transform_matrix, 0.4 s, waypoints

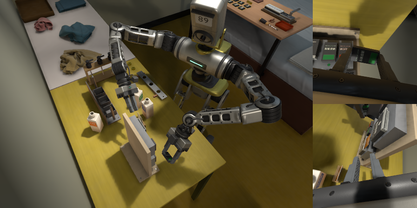R 489 -108 205, 34 68 -65, 85 7 51, 24. L 547 153 128, 62 -5 -78, 34 92 21, 57. Base. Camera 877 345 995, -48 -38 -79, -62 78 0
right matrix: -0.394 0.855 0.338 0.489 0.728 0.065 0.683 -0.108 0.561 0.515 -0.648 0.205; gripper: 0.024
left matrix: -0.705 0.341 0.622 0.547 0.398 0.916 -0.051 0.153 -0.587 0.211 -0.782 0.128; gripper: 0.057
base: 0.000 0.000 0.000

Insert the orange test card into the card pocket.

right matrix: -0.044 0.971 0.235 0.467 0.909 -0.059 0.412 -0.120 0.413 0.231 -0.881 0.187
left matrix: -0.385 0.524 0.760 0.539 0.704 0.699 -0.125 0.127 -0.596 0.487 -0.638 0.153; gripper: 0.047
